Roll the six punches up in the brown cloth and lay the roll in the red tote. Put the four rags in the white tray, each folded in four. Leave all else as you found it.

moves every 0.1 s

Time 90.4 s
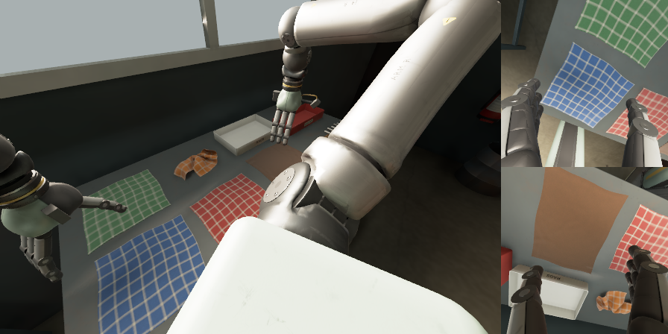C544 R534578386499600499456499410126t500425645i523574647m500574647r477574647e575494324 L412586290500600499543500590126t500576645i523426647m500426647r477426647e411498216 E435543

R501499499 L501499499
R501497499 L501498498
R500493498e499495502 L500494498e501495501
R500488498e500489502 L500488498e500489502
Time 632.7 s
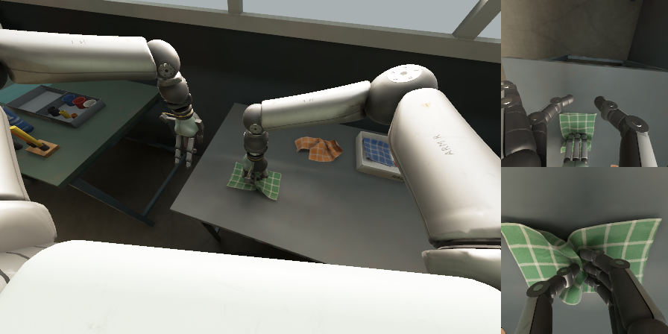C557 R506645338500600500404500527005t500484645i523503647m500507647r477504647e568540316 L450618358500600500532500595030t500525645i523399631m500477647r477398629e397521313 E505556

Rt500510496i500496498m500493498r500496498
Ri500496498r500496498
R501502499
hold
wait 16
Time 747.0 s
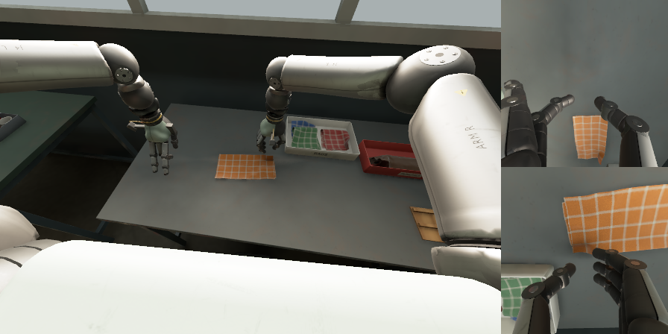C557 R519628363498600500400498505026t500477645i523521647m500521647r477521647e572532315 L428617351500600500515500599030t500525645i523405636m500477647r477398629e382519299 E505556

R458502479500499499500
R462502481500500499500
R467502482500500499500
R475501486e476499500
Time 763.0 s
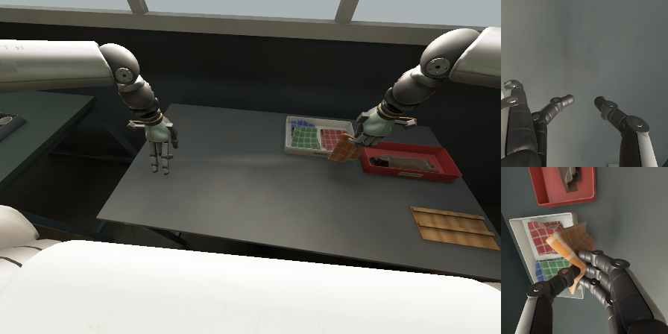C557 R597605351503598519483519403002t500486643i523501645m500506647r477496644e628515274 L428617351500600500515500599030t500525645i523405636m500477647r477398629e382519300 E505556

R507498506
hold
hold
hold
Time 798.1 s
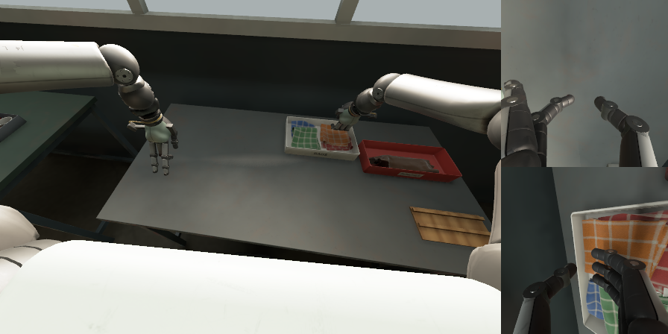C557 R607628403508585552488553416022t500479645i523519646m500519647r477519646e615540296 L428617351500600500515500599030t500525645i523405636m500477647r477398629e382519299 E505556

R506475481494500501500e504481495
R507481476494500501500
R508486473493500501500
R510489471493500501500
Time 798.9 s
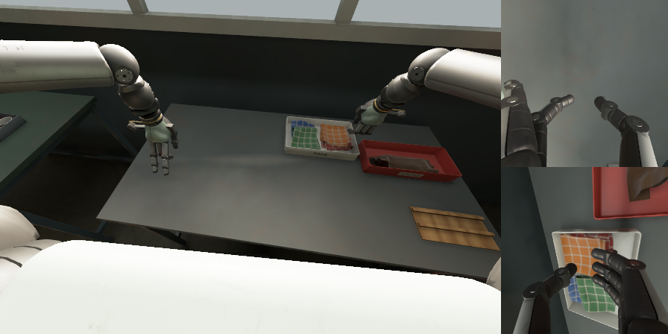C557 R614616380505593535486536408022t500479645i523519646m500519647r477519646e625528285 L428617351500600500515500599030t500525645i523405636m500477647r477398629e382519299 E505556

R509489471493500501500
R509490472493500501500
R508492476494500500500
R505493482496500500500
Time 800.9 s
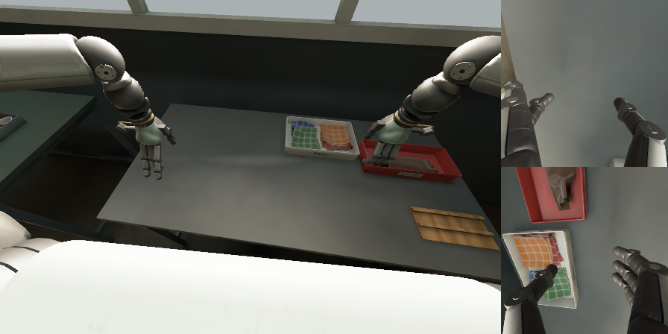C557 R607607342502599514485515402089t500446645i523553647m500553647r477553647e635524267 L427611343500600500515500599097t500558645i523405636m500443647r477398629e377517294 E505556

R491495478497500501500t500486500i500512500m500512500r500512500 L499494492t500514500m500488500
R491496478496500500500t500488500i500512500m500512500r500512500e501494495 L499493492t500513500m500488500
R490496478496500500500t500490500i500512500m500512500r500512500e499492497 L499493492t500512500m500488500
R490495478497500500500t500489500i500510500m500511500r500512500e500490494 L499494492
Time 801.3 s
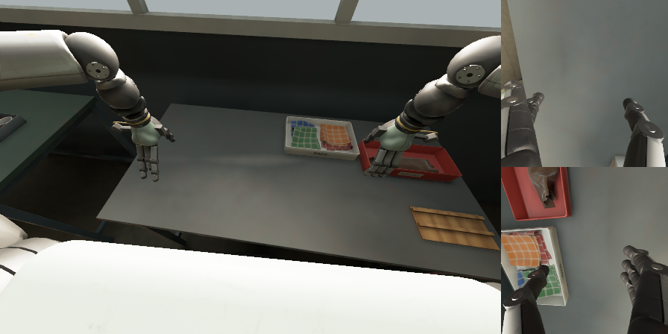C557 R603606333502600510485510402117t500433645i523568647m500568647r477568647e636522264 L427608340500600501515499599126t500573645i523405636m500427647r477398629e375516291 E505556

R491496477497500501500t500493501i500508500m500508500e501495494 L498494492
R491496477497500501500t500493500e502498494 L499494492
R491496477496500501500m500501500 L499494492
R491496478496499501500t500497499 L499494492
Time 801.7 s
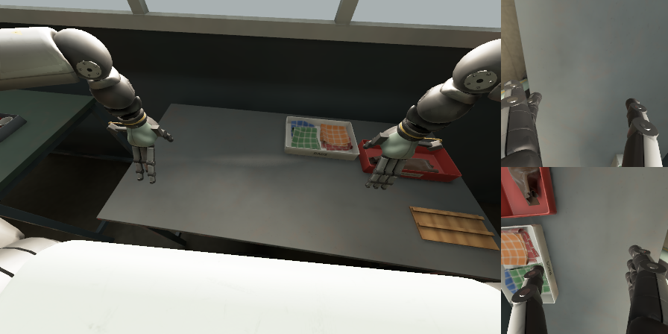C557 R599604324501600505485505401126t500425646i523574647m500574647r477574647e637520260 L426606337500600501515499599126t500575645i523405636m500425647r477398629e374516289 E505556

R490496478497500500500e500494495 L499494492
R490496478497500500500e499491495 L499494492
R491496480497500501500e500493495 L499495493
R494497483 L499496494
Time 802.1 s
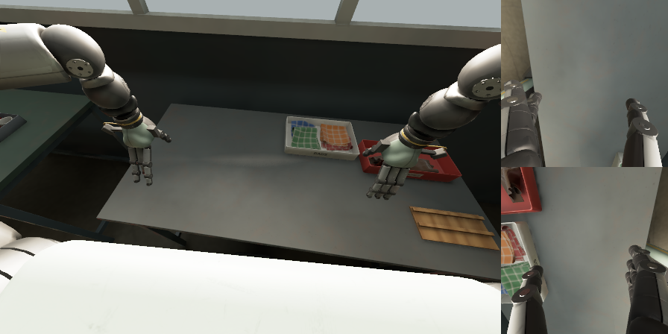C557 R595603316500600501485502401126t500424645i523574647m500574647r477574647e638518257 L426604335500600500515500599126t500576645i523405636m500425647r477398629e373516287 E505556

R497498490499500500500 L500497496
R499499496499500500500
hold
hold
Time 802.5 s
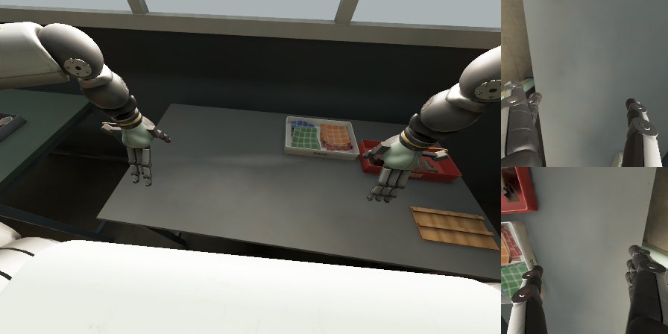C557 R594603314500600500485500401126t500424645i523574647m500574647r477574647e638518256 L426604334500600500515500599126t500576645i523405635m500425647r477398629e372516286 E505556

hold
hold
hold
hold
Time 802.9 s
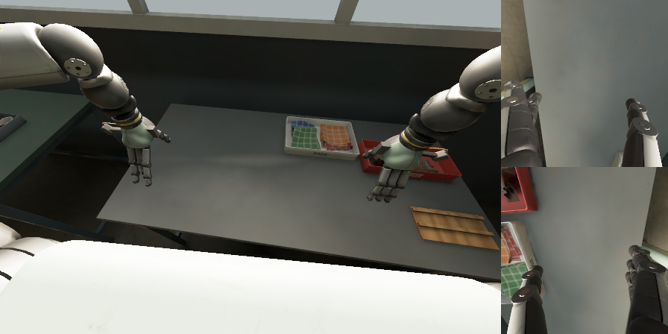C557 R594603314500600500485500401126t500424645i523574647m500574647r477574647e638518256 L426604334500600500515500599126t500576645i523405635m500425647r477398629e372516286 E505556

hold
hold
hold
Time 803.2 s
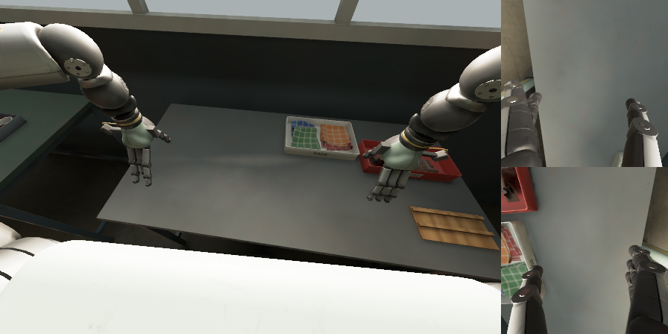C557 R594603314500600500485500401126t500424645i523574647m500574647r477574647e638518256 L426604334500600500515500599126t500576645i523405635m500425647r477398629e372516286 E505556

hold
hold
hold
hold
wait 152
done
